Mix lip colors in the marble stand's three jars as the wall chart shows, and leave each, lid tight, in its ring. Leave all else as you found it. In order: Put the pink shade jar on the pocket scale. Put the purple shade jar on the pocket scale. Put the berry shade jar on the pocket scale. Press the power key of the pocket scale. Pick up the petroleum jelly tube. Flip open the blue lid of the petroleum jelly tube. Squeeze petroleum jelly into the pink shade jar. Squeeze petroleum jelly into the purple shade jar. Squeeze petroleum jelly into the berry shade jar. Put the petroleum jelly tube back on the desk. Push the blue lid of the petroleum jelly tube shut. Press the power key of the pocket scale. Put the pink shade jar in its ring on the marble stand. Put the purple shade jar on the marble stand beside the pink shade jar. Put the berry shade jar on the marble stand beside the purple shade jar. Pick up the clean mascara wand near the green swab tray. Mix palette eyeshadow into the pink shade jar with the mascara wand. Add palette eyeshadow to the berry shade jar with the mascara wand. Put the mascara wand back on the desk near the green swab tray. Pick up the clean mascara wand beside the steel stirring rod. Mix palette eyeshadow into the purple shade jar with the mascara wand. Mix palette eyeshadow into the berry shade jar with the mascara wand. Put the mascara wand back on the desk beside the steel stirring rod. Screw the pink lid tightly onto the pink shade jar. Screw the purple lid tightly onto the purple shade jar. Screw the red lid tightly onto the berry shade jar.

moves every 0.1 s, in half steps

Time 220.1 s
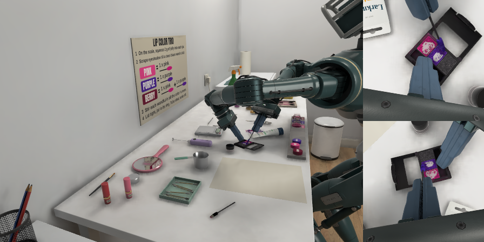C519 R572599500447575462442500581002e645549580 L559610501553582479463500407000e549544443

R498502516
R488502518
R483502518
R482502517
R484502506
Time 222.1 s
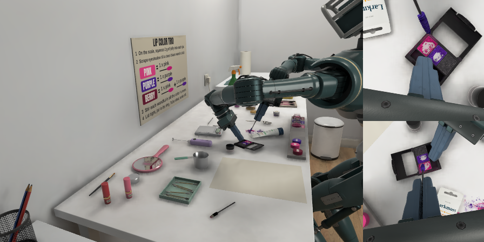C519 R577588507452581467445502584002e647542584 L559610501553582479463500407000e549544443

R593454563513512472500
R600462571515514468500
R603470571515514468500
R604480573515514468500
R606486573517514467500e555458536
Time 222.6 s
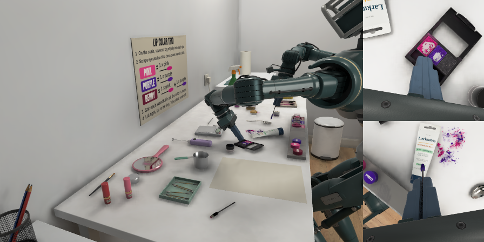C519 R605579526472595483458503590002e660529596 L559610501553582479463500407000e549544443

R608492575516514466500e558464533
R608500572516514466500
R608510572516516466500
R605518572515516468500
R583518556512512475500
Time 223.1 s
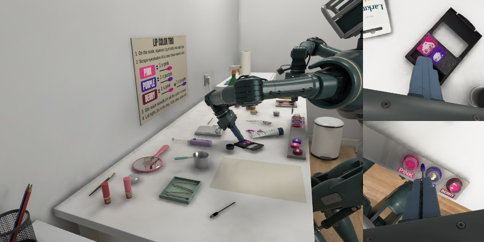C519 R633581545499600498471501596002e677523605 L559610501553582479463500407000e549544443

R557516539509506482500
R528510520505504489500
R509504506
hold
R498500501
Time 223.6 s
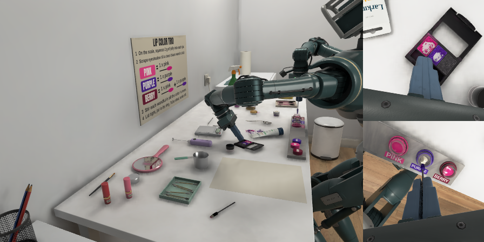C519 R639582548505600501473500596002e681523607 L559610501553582479463500407000e549544443

R498504501
R502522506
R506540508
R503542505
R501532502
